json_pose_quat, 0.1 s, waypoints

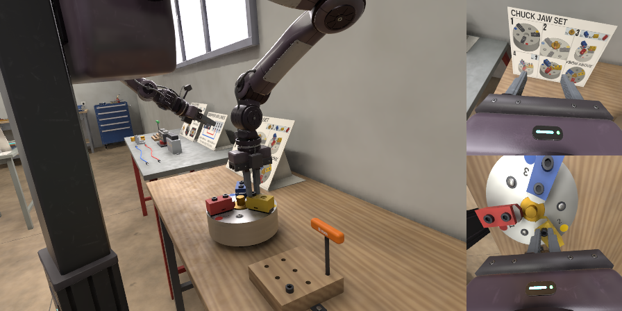R 333 -76 921, 0 0 -100, 94 -33 0, 13. L 540 374 1060, 81 -15 -57, -18 -98 0, 70. Base. Camera -198 -628 1232, 63 73 -26, 74 -67 -10
{"right": {"position": [0.333, -0.076, 0.921], "rotation": [0.002, -0.815, -0.580, 0.001], "gripper": 0.013}, "left": {"position": [0.540, 0.374, 1.060], "rotation": [0.041, 0.883, -0.079, 0.462], "gripper": 0.070}, "base": [0.000, 0.000, 0.000]}

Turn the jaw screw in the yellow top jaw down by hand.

{"right": {"position": [0.334, -0.075, 0.921], "rotation": [0.001, -0.933, -0.359, 0.001], "gripper": 0.008}, "left": {"rotation": [0.038, 0.885, -0.076, 0.458]}, "base": [0.000, 0.000, 0.001]}
